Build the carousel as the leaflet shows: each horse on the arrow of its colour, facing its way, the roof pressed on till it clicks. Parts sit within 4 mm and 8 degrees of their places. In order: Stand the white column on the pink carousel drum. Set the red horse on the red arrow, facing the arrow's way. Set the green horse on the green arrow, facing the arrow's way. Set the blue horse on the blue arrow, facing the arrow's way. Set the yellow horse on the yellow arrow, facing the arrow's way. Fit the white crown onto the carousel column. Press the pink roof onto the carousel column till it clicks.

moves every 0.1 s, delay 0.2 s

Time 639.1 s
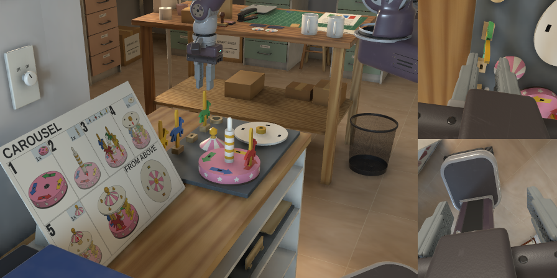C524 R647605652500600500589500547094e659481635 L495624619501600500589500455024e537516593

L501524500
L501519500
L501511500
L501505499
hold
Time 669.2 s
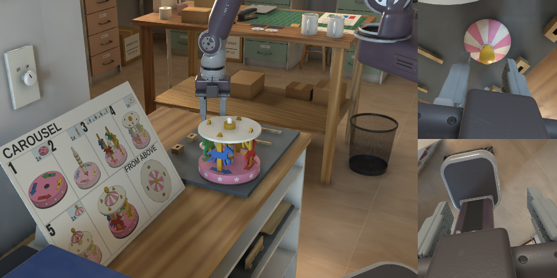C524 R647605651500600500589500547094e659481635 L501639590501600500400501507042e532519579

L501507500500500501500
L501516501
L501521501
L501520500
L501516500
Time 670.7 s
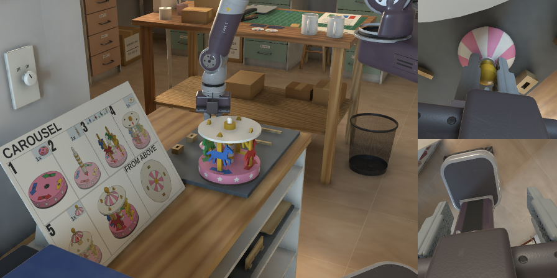C524 R647605652500600500589500547094e659481636 L501650590500600500400500507021e530530580

L501489499
L501478499
L501463500
L502452499
L503444496500502500500
L504441490500507499500
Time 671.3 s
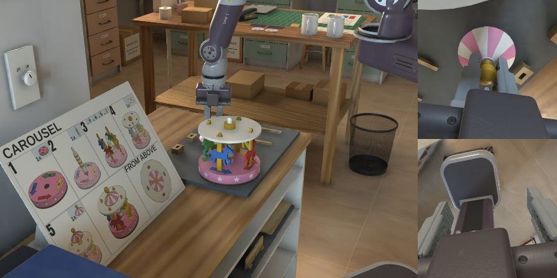C524 R647605652500600500589500547094e659481635 L501642590499600500400499507021e532522579

L507446479499519499500
L509453469499532499500
L510466465499540499500
L510476465499544499500
L510484467499545499500
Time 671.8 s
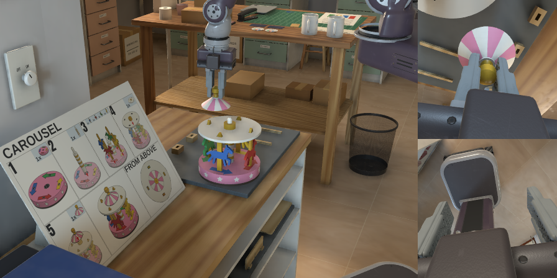C524 R647605652500600500589500547094e659481635 L503615583499600500405499533021e541498572

L509488468499546500500
L510491467499547500500
L510495466499545500500
L510500466499539499500
L509505469499531500500
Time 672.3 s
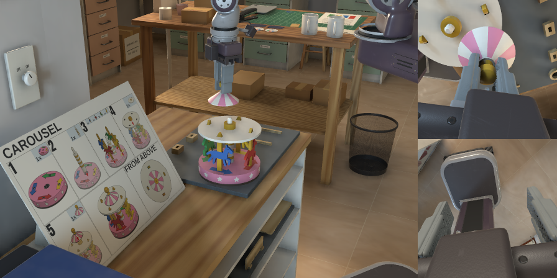C524 R647605652500600500589500546094e659481636 L507606565499600501460499591021e546490561

L507509478499520500500
L504510488499510500500
L502507496
hold
hold
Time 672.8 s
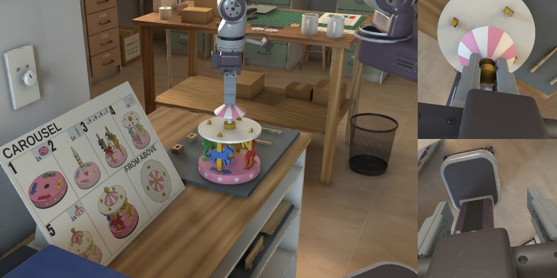C524 R647605651500600500589500546094e659481636 L511609553500600501505499600021e545491553

hold
L500502499
L499505500501500500500
L500508500
L501510500
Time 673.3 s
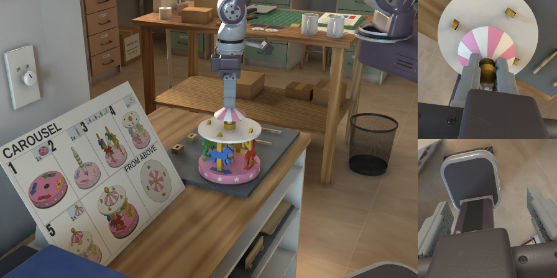C524 R647605651500600500589500547094e659481636 L511611552500600500507500600021e545492553

L501512500
L501512500
L501511500
L501509500
L501507500
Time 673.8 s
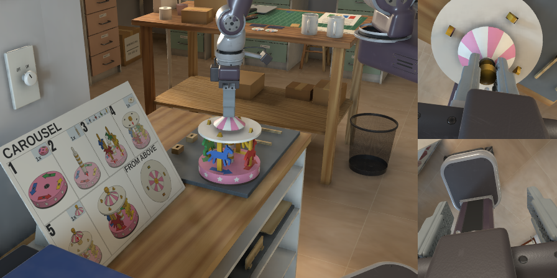C524 R647605651500600500589500547094e659481636 L510618552501600501507499600021e541496553

L502509500
L502510500
L502508500
L502505500
L502501500
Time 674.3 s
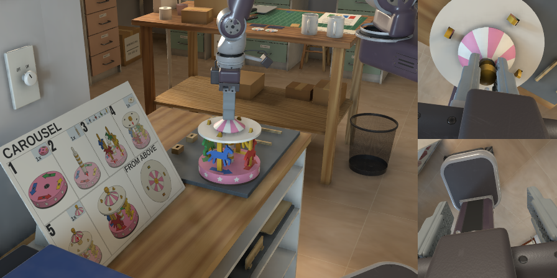C524 R648605652499600500589500547094e659481636 L510619552500600501507499600021e540498553

L502498500
L502496500
hold
hold
hold
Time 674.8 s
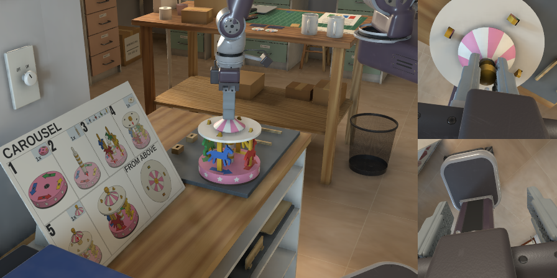C524 R647605651500600500589500547094e659481635 L510618552500600501507499600021e541497553

hold
L501499500
L501500500
hold
L502500500500501499521
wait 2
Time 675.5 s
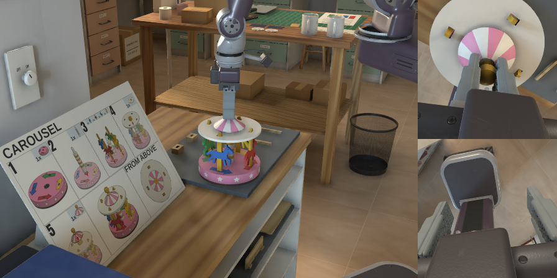C524 R647605651500600500589500547094e659481636 L510618552500600501507499600021e541497553

hold
hold
hold
L501490500
L502480500
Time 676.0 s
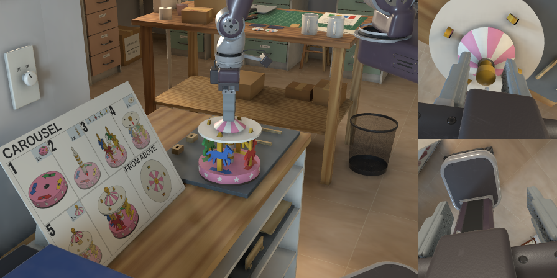C524 R647605651500600500589500547094e659481636 L511618552501600501508499600042e540498553

L503470499
L507465499
L522466498
L537472497
L542483497
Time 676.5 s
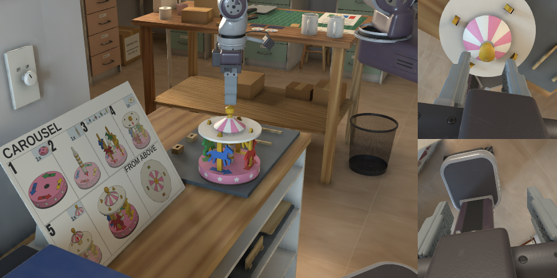C524 R647605652500600500589500546094e659481636 L512606552501600501508499600042e547490553

L540493498
L530498498
L520500499
L510500499
hold
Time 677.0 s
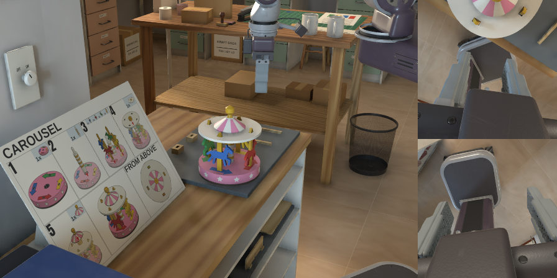C524 R647605651500600500589500547094e659481636 L530599551500600501508499600042e560479552

hold
hold
hold
hold
hold
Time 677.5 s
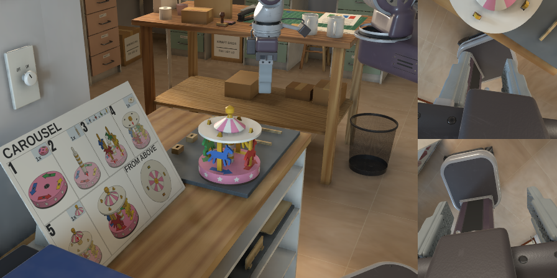C524 R647605651500600500589500547094e659481636 L532600551501600501508499600042e561479552

hold
hold
hold
hold
hold
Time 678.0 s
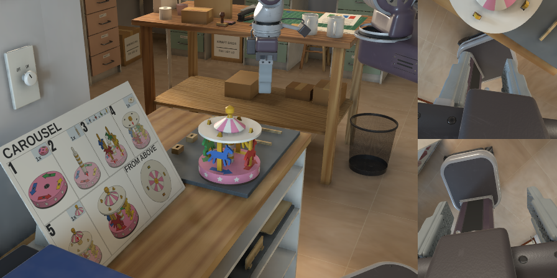C524 R647605651500600500589500547094e659481636 L532600551501600501508499600042e561479552

done
